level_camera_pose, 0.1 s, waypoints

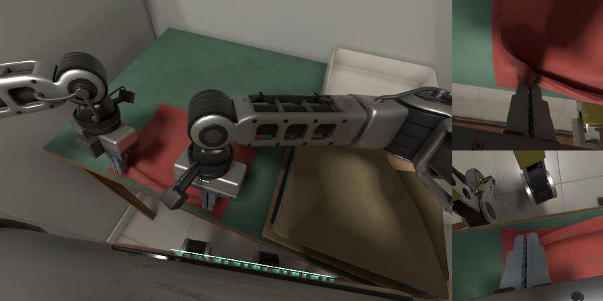R -34 404 124, -8 97 -23, -95 0 33, 2. L -238 404 207, -11 97 -21, 89 0 -45, 2. Base. Head 9 58. Camera 1213, 0 85 53, 100 0 0
R491601281492597477405500533002 L440601302489597479589500455002 B500500500 E500500

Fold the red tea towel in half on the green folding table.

R491602281494598482406500533003 L440602302491598483590500456003 E500498
